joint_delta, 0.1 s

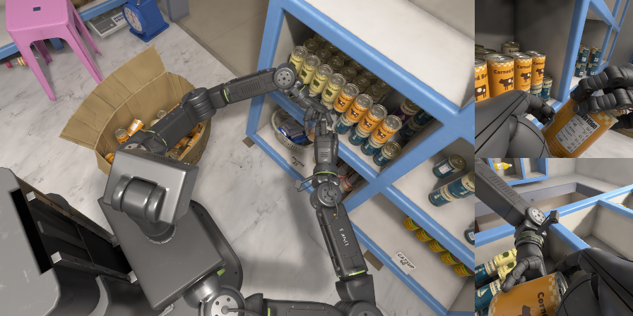R joints 83 44 -82 114 -6 -21 67, 575 6 647, 74 48 -48, 12 60 79, 53, tips 12 7 105, 20 71 105, 5 73 105, -8 34 56, -18 33 50. L joints 70 28 -45 76 98 -69 24, 594 33 611, -35 -68 -65, -87 49 -4, 47, tips 12 -10 105, 19 -69 105, 5 -69 105, -8 -35 47, -18 -35 43. Torso joints 203. Base. Camera 68 -189 1364, 31 34 -89, 82 -57 7

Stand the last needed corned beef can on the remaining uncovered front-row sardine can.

R500500500500500500500482t502535492i498484499m500484497r500500498l500500498 L500500500500501500500485t503469492i499517497m500514497r499499500l500500500 B500500500
